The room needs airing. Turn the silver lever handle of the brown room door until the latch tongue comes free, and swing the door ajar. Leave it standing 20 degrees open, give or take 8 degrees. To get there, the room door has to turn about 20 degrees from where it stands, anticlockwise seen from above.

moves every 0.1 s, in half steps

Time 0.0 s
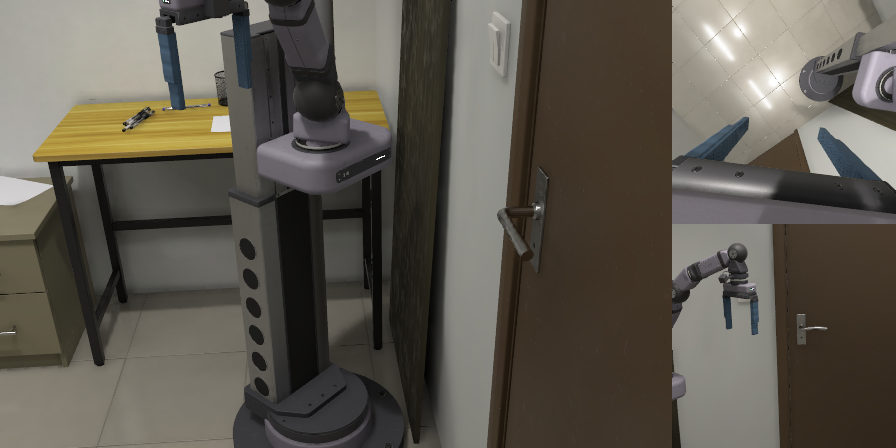C527 R446592541500600500567500574128e472556603

R500500500500500500460
R507502496499504496460
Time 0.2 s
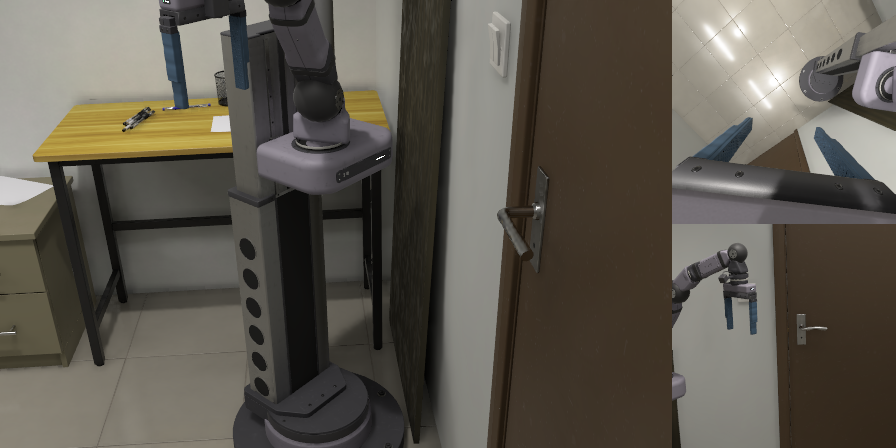C527 R446592541500600501567500574114e472556603

R519506489501508490460
R534510482500514483465
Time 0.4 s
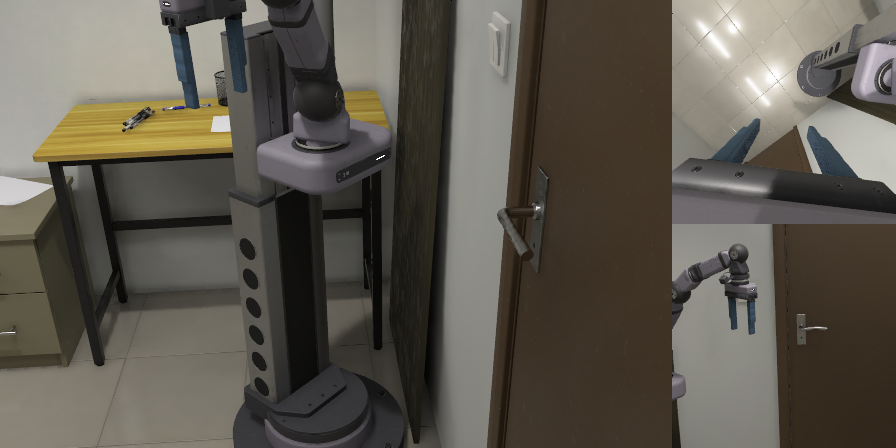C527 R449592539505600500570496571071e471557601

R548514475499520477500
R555516470499522474500
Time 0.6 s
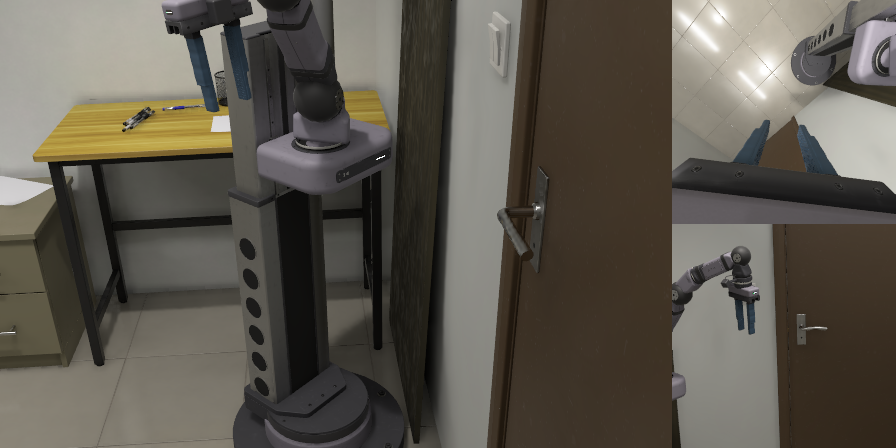C527 R454594536514599499575490565052e471558600

R558516468500522471500
R560516464500524471500
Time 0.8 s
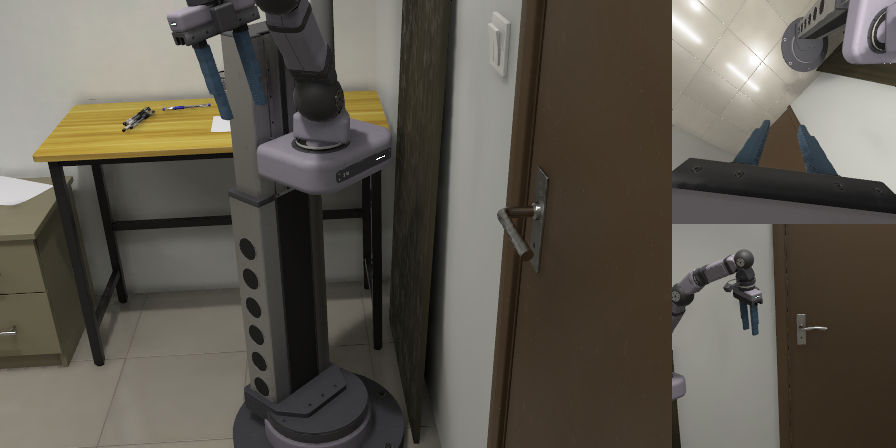C527 R461596532525597498579481559052e470559598

R561516466500524471500
R563516465498524472500
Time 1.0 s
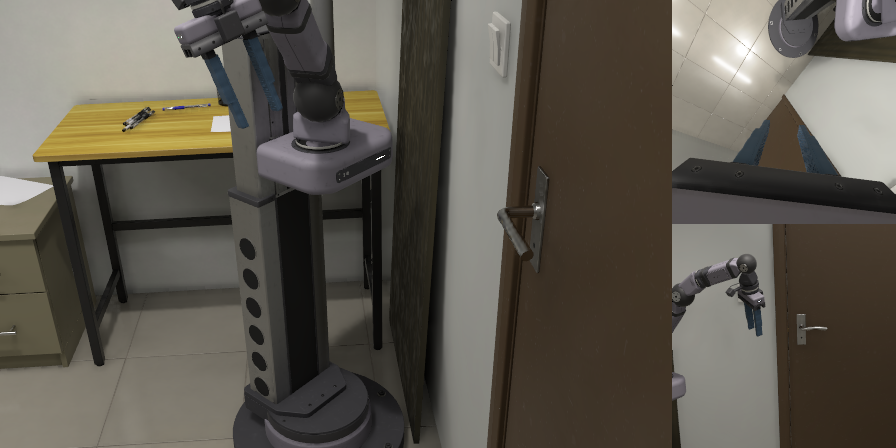C527 R468598529534594495582473551052e470559598

R562516463498524472500
R562514460497524471500
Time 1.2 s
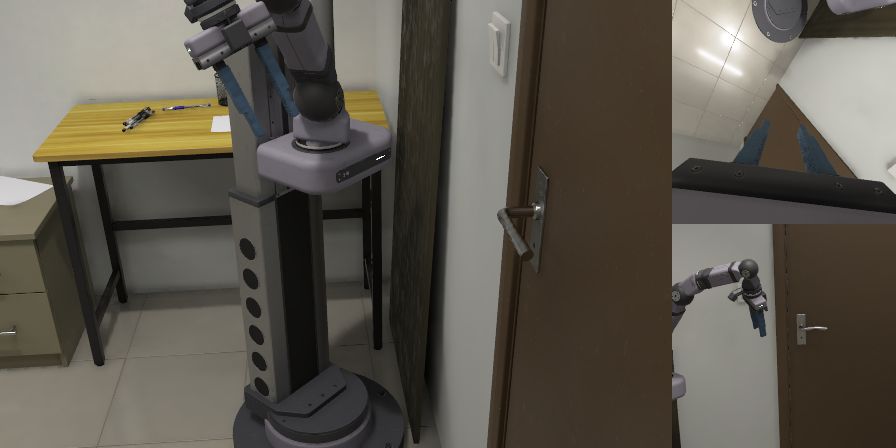C527 R475600524543590491583465544052e471559598

R564514459499524469500
R564514459500524471500
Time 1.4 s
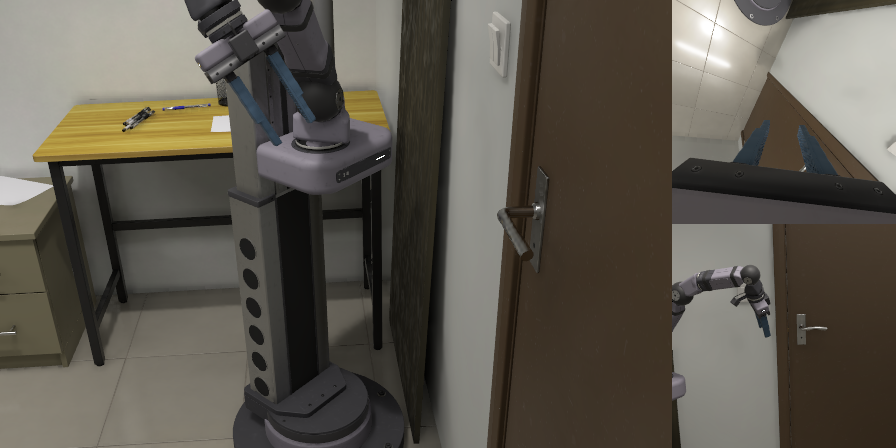C527 R482601520552584487582455536052e471558599

R566516458498524472500
R565516456498524472500
